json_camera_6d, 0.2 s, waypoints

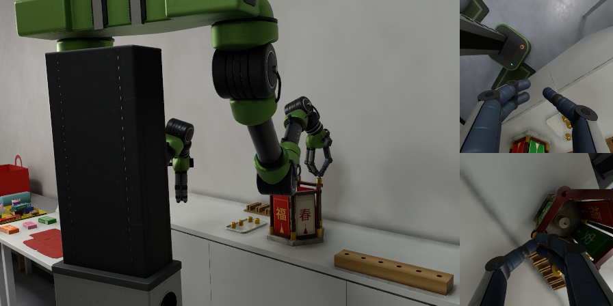R 313 67 1516, 7 99 15, -93 11 -35, 0, tips 0 -7 145, 12 6 146, -12 7 146. L -163 151 1479, 2 100 5, -7 -5 100, 19, tips 0 19 145, 12 -18 147, -12 -18 146. Base. Camera 509, -3 -99 -14
{"right": {"position": [0.313, 0.067, 1.516], "rotation": [0.359, 0.113, -0.926, -0.931, 0.114, -0.347], "gripper": 0.000, "thumb": [0.000, -0.007, 0.145], "index": [0.012, 0.006, 0.146], "middle": [-0.012, 0.007, 0.146]}, "left": {"position": [-0.163, 0.151, 1.479], "rotation": [-0.997, 0.022, -0.067, -0.068, -0.046, 0.997], "gripper": 0.019, "thumb": [0.000, 0.019, 0.145], "index": [0.012, -0.018, 0.147], "middle": [-0.012, -0.018, 0.146]}, "base": [0.000, 0.000, 0.000]}

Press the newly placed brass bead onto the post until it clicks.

{"right": {"position": [0.315, 0.084, 1.519], "rotation": [0.359, 0.114, -0.926, -0.931, 0.115, -0.347], "gripper": 0.000, "thumb": [0.000, -0.007, 0.145], "index": [0.012, 0.006, 0.145], "middle": [-0.012, 0.006, 0.146]}, "left": {"position": [-0.163, 0.150, 1.478], "rotation": [-0.998, 0.020, -0.068, -0.069, -0.049, 0.996], "gripper": 0.019, "thumb": [0.000, 0.019, 0.145], "index": [0.012, -0.018, 0.146], "middle": [-0.012, -0.018, 0.146]}, "base": [0.000, 0.000, 0.000]}
